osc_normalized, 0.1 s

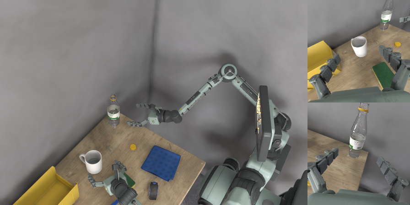R 736 89 106, 91 23 -35, 24 -97 0, 116. L 640 446 148, 81 -36 -47, -40 -91 0, 116. Camera 139 961 1402, 32 -58 -75, -84 -55 7

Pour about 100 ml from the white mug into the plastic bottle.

done
